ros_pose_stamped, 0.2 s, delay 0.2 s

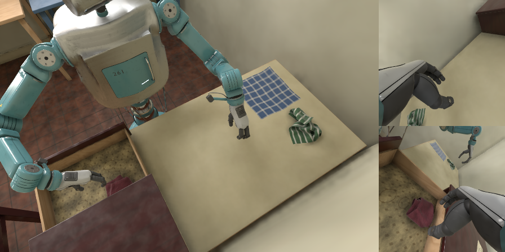R 464 -331 191, 16 -1 -99, 21 98 2, 66, tips 15 6 124, 21 87 125, 4 88 125. L 558 273 234, 0 0 -100, -100 0 0, 48, tips 15 -16 124, 21 -78 125, 4 -78 125. Base. Camera 812 -56 1005, -42 20 -89, 49 87 -3
right_pose: {position: {x: 0.4636, y: -0.3315, z: 0.1911}, orientation: {x: 0.107, y: 0.991, z: 0.002, w: 0.082}}
right_gripper: {position: 0.0664}
right_thumb: {thumb_x: 0.0149, thumb_y: 0.0061, thumb_z: 0.1243}
right_index: {index_x: 0.0214, index_y: 0.0872, index_z: 0.1251}
right_middle: {middle_x: 0.0040, middle_y: 0.0878, middle_z: 0.1253}
left_pose: {position: {x: 0.5583, y: 0.2730, z: 0.2336}, orientation: {x: 0.706, y: -0.709, z: 0.000, w: 0.002}}
left_gripper: {position: 0.0476}
left_thumb: {thumb_x: 0.0153, thumb_y: -0.0156, thumb_z: 0.1239}
left_index: {index_x: 0.0212, index_y: -0.0779, index_z: 0.1253}
left_middle: {middle_x: 0.0043, middle_y: -0.0785, middle_z: 0.1251}
base: {forward: 0.0000, left: 0.0000, turn_left: 0.000}

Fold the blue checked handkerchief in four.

right_pose: {position: {x: 0.4621, y: -0.3100, z: 0.2010}, orientation: {x: 0.251, y: 0.966, z: 0.002, w: 0.068}}
right_thumb: {thumb_x: 0.0150, thumb_y: 0.0057, thumb_z: 0.1242}
right_index: {index_x: 0.0208, index_y: 0.0872, index_z: 0.1252}
right_middle: {middle_x: 0.0039, middle_y: 0.0878, middle_z: 0.1252}
left_pose: {position: {x: 0.5569, y: 0.2431, z: 0.2347}, orientation: {x: 0.700, y: -0.714, z: 0.000, w: 0.001}}
left_gripper: {position: 0.0478}
left_thumb: {thumb_x: 0.0154, thumb_y: -0.0155, thumb_z: 0.1239}
left_index: {index_x: 0.0212, index_y: -0.0778, index_z: 0.1254}
left_middle: {middle_x: 0.0042, middle_y: -0.0788, middle_z: 0.1251}
base: {forward: 0.0000, left: 0.0002, turn_left: 0.000}
